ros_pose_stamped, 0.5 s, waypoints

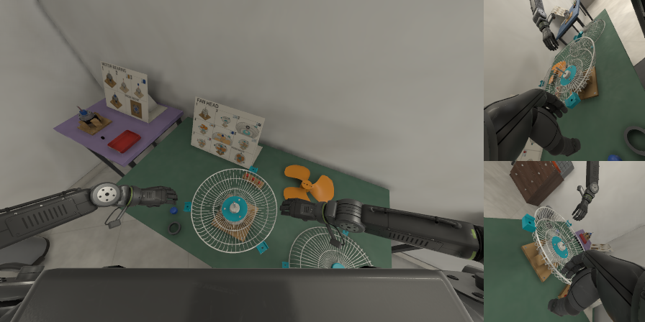R 309 -181 192, 23 7 -97, 24 96 13, 46, tips 13 10 105, 17 69 105, 4 69 105, -11 69 102, -23 71 92. L 347 288 200, 19 0 -98, -19 98 -4, 46, tips 12 -10 104, 17 -69 105, 3 -69 105, -10 -69 102, -23 -71 92. Base. Head 0 54. Camera 124 1 790, 58 0 -81, 0 -100 0
right_pose: {position: {x: 0.3093, y: -0.1811, z: 0.1922}, orientation: {x: 0.126, y: 0.984, z: 0.052, w: 0.112}}
right_gripper: {position: 0.0459}
right_thumb: {thumb_x: 0.0125, thumb_y: 0.0103, thumb_z: 0.1047}
right_index: {index_x: 0.0174, index_y: 0.0688, index_z: 0.1054}
right_middle: {middle_x: 0.0035, middle_y: 0.0688, middle_z: 0.1053}
right_ring: {ring_x: -0.0107, ring_y: 0.0686, ring_z: 0.1019}
right_little: {little_x: -0.0230, little_y: 0.0708, little_z: 0.0921}
left_pose: {position: {x: 0.3474, y: 0.2882, z: 0.2005}, orientation: {x: -0.097, y: 0.990, z: -0.011, w: 0.097}}
left_gripper: {position: 0.0461}
left_thumb: {thumb_x: 0.0124, thumb_y: -0.0101, thumb_z: 0.1044}
left_index: {index_x: 0.0174, index_y: -0.0687, index_z: 0.1051}
left_middle: {middle_x: 0.0031, middle_y: -0.0690, middle_z: 0.1049}
left_ring: {ring_x: -0.0103, ring_y: -0.0686, ring_z: 0.1016}
left_little: {little_x: -0.0233, little_y: -0.0707, little_z: 0.0918}
base: {forward: 0.0000, left: 0.0000, turn_left: 0.000}
head: {pan: 0.001, tilt: 0.949}

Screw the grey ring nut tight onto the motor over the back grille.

right_pose: {position: {x: 0.3127, y: -0.2509, z: 0.1529}, orientation: {x: 0.128, y: 0.983, z: -0.004, w: 0.132}}
right_gripper: {position: 0.0462}
right_thumb: {thumb_x: 0.0126, thumb_y: 0.0103, thumb_z: 0.1048}
right_index: {index_x: 0.0173, index_y: 0.0690, index_z: 0.1054}
right_middle: {middle_x: 0.0030, middle_y: 0.0688, middle_z: 0.1053}
right_ring: {ring_x: -0.0107, ring_y: 0.0682, ring_z: 0.1018}
right_little: {little_x: -0.0231, little_y: 0.0704, little_z: 0.0921}
left_pose: {position: {x: 0.3099, y: 0.3133, z: 0.0922}, orientation: {x: -0.345, y: 0.938, z: 0.000, w: 0.040}}
left_gripper: {position: 0.0460}
left_thumb: {thumb_x: 0.0124, thumb_y: -0.0105, thumb_z: 0.1043}
left_index: {index_x: 0.0167, index_y: -0.0689, index_z: 0.1047}
left_middle: {middle_x: 0.0030, middle_y: -0.0688, middle_z: 0.1049}
left_ring: {ring_x: -0.0103, ring_y: -0.0688, ring_z: 0.1016}
left_little: {little_x: -0.0234, little_y: -0.0706, little_z: 0.0917}
base: {forward: 0.0000, left: -0.0002, turn_left: 0.000}
head: {pan: 0.004, tilt: 0.950}
